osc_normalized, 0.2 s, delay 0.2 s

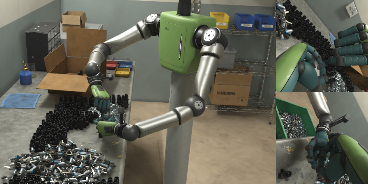R 582 42 148, 23 14 -96, -1 99 14, 0, tips 18 37 106, 19 52 108, 7 45 63, -10 42 56, -22 41 51. L 566 31 118, -48 -87 -6, -86 47 20, 0, tips 18 -35 106, 19 -56 107, 7 -45 63, -10 -43 56, -22 -42 51. Camera 1420 1349 865, -59 -73 -36, -79 61 4

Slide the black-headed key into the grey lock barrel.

[-0.002, -0.002, -0.024, 0.000, 0.000, 0.000, 1.00, 0.000, 0.000, 0.000, 0.000, 0.000, 0.000, 0.000, 0.000, 0.000, 0.000, 0.000, 0.000, 0.000, 0.000, 0.000, 0.000, 0.000, 0.000, 0.000, 0.000, 0.000, 1.00, 0.000, 0.000, 0.000, 0.003, 0.006, -0.001, 0.000, 0.000, 0.000, 0.000, 0.000, 0.000, -0.003, 0.000, -0.008]
